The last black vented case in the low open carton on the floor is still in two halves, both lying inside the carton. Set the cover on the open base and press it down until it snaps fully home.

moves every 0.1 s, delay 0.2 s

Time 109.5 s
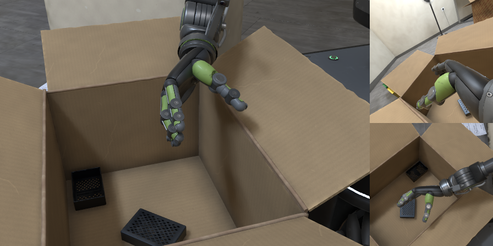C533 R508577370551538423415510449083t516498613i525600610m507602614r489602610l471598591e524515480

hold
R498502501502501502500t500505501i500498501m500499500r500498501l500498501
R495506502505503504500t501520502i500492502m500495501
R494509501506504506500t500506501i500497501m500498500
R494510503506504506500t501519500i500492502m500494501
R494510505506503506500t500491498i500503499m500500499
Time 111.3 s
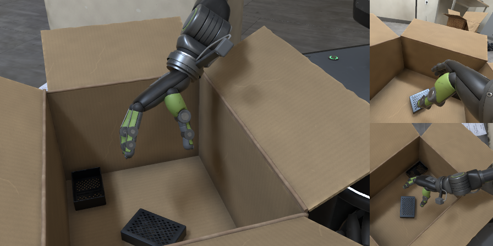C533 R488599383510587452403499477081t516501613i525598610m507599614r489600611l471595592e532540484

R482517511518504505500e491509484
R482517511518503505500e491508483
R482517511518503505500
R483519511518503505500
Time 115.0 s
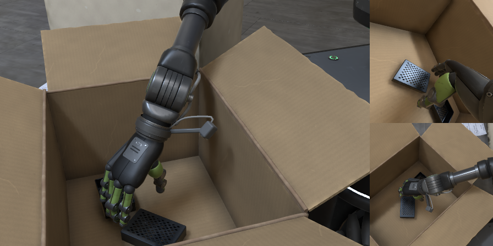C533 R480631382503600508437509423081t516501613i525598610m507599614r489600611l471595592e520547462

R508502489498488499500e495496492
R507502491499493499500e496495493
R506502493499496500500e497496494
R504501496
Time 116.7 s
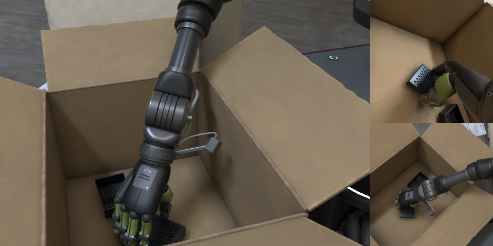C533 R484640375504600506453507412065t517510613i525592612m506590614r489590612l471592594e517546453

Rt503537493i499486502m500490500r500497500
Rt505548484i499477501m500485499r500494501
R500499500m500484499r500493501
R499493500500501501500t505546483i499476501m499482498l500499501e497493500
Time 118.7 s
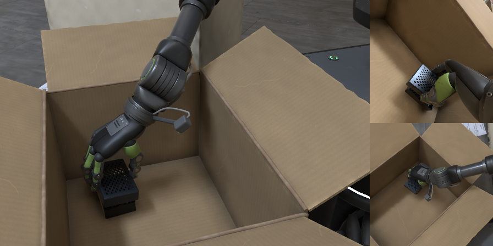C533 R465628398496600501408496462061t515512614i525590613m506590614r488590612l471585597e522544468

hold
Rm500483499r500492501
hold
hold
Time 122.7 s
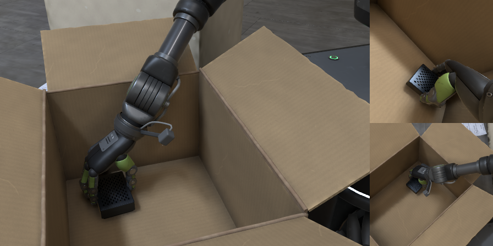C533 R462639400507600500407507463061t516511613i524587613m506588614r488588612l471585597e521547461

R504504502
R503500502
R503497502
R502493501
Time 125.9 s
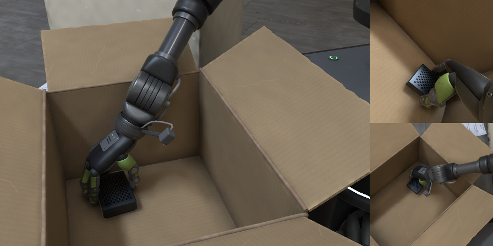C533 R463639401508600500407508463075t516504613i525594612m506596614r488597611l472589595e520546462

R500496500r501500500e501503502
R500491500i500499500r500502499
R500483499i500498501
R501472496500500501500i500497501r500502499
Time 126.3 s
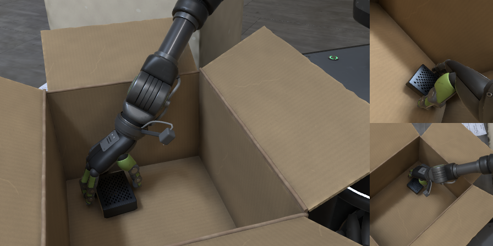C533 R463638401508600501407508463080t516502613i525600609m506597614r489596612l471594593e521546463

R503466495499500505500i500496501
R505463493496500510500t500501500r500504499
R507463491494500514500
R508462490494500516500e511499520
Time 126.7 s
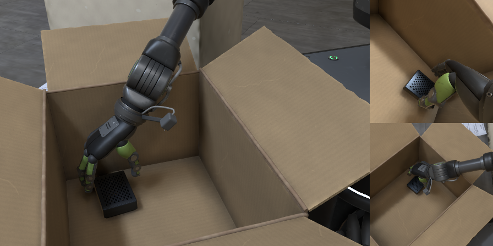C533 R464627399503600499407503463078t516502613i525596611m506597614r489595612l471594593e521541469

R508462489494500517500r500501499e511501517
R508462489494500517500e510501514
R508463489493500517500r500499500
R508464490493500516500
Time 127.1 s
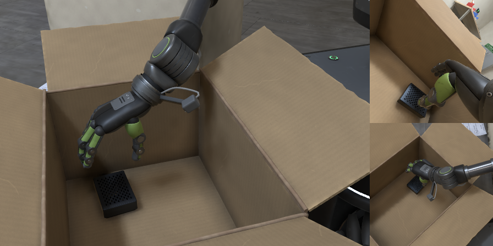C533 R466610395479597491410477464077t516503613i525595611m506597614r489598611l471594593e526540477

R508462491494500515500
R507460491496500513500
R505456493497500509500
R504453494e501489506
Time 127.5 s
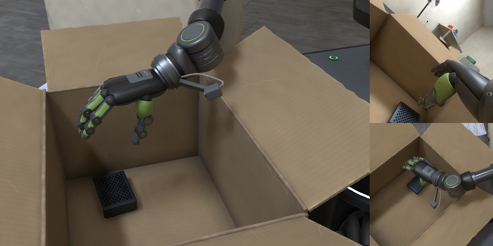C533 R469597391460590483416457467077t516503613i525595611m506597614r489598611l471594593e528540480

R503450494
R504450494
R503455495
R503464496
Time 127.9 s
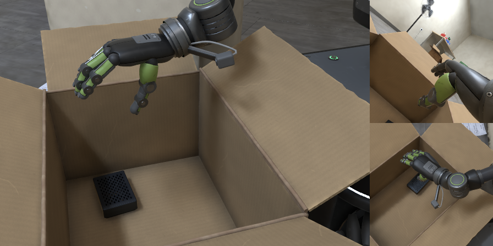C533 R470577388453586480420449468077t516503613i525595611m506597614r489597611l471594593e528535482

R502476497
hold
hold
R500500500
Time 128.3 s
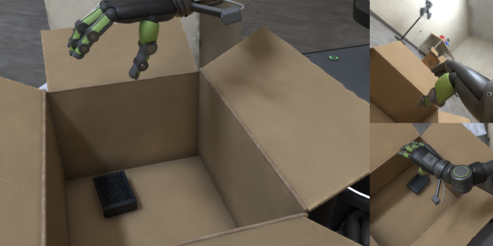C533 R471561387454586481420450468077t516503613i525595611m506597614r489597611l471594593e527530482

hold
hold
hold
hold
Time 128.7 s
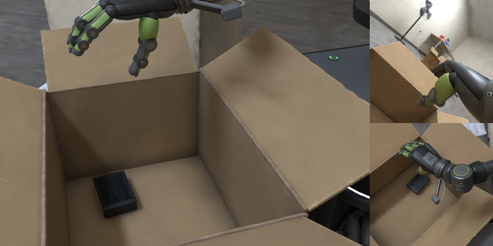C533 R471561387454586481420450468077t516503613i525595611m506597614r489597611l471594593e527529482

hold
hold
hold
hold
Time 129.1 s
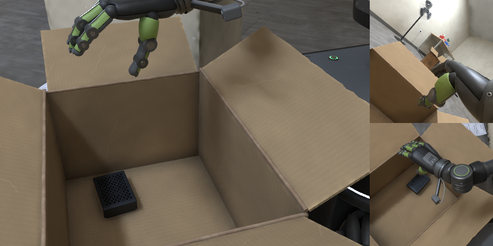C533 R471561387454586481420450468077t516503613i525595611m506597614r489597611l471594593e527529482

hold
hold
hold
hold
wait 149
done
